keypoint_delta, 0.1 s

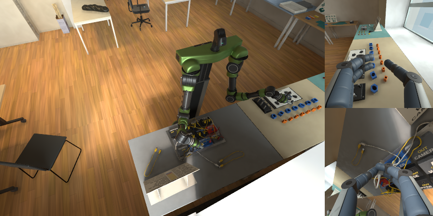R 285 1294 553, 44 90 5, -84 39 37, 1, tips 0 -10 145, 12 2 143, -12 15 147. L 1145 1168 963, 92 34 21, 19 9 -98, 23, tips 0 21 145, 12 -20 146, -12 -20 146. Base. Camera 1520, -1 80 60, 100 1 0

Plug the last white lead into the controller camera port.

R479537518514488529524483531t500509497i500501500m500482493 L500500500
